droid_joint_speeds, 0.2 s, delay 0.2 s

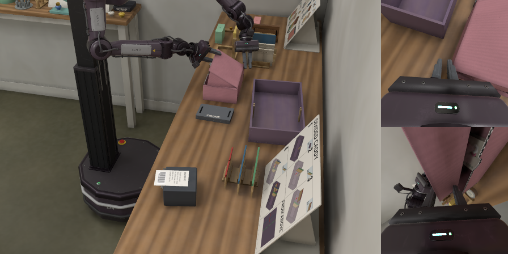R joints -3 10 -33 92 -10 -20 -63, 508 54 989, 68 57 -46, -56 0 -83, 41. L joints 69 13 -124 32 -13 38 -112, 660 94 937, 20 -58 -79, -95 -31 -1, 13. Torso joints 944. Base. Camera 819 -1814 1984, -18 78 -60, 97 23 0

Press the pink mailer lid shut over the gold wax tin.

[0.02, -0.17, 0.20, 0.07, -0.41, -0.60, 0.34, 0.63, -0.01, 0.00, 0.00, -0.01, 0.01, 0.00, 0.00, 0.88, 0.005, 0.000, 0.000, 0.00]
